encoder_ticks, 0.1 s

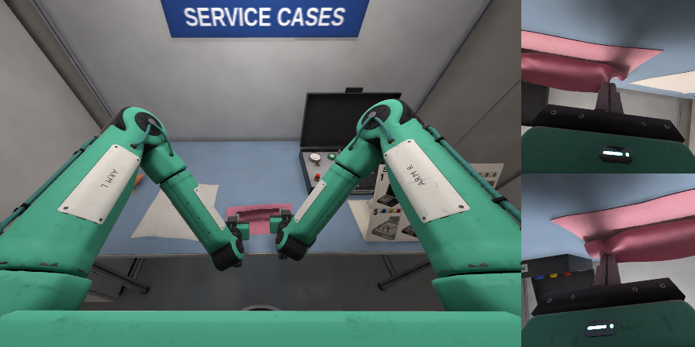R joints 96 6 -147 123 -164 87 -32, 509 -87 55, 84 0 -55, -1 100 -2, 2. L joints 94 7 -147 126 -164 92 -30, 485 98 51, 84 3 -54, -3 100 0, 2. Torso joints 718. Base. Head 0 46. Camera 137 0 661, 69 0 -72, 0 -100 0
3143,2115,378,3452,184,3037,1685,2,3114,2123,380,3479,182,3097,1709,2,718,0,0,2048,2049,2569

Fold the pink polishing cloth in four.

3146,2123,379,3460,185,3027,1686,16,3119,2131,378,3489,177,3084,1709,17,719,0,0,2048,2049,2569
